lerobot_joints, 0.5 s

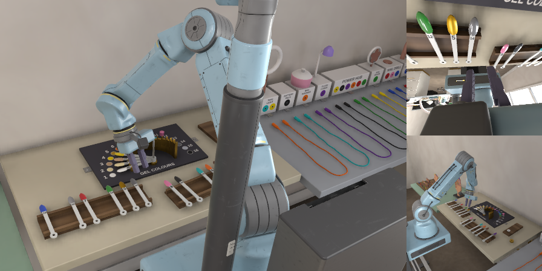R joints 13 45 38 111 -48 74 4, 447 94 899, -41 -14 -90, 31 -95 1, 22. Torso joints 525. Base. Camera -444 513 1679, 68 -48 -56, -53 -84 8
{"j1.pos": 12.6, "j2.pos": 45.0, "j3.pos": 38.4, "j4.pos": 110.6, "j5.pos": -48.2, "j6.pos": 74.0, "j7.pos": 4.0, "grip.pos": 31, "t1.pos": 524.7, "forward.pos": 0.0, "left.pos": 0.0, "turn_left.pos": 0.0}

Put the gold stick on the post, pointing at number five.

{"j1.pos": 10.3, "j2.pos": 46.9, "j3.pos": 37.8, "j4.pos": 119.0, "j5.pos": -37.1, "j6.pos": 55.2, "j7.pos": 29.4, "grip.pos": 31, "t1.pos": 524.4, "forward.pos": 0.0, "left.pos": 0.2, "turn_left.pos": 0.0}
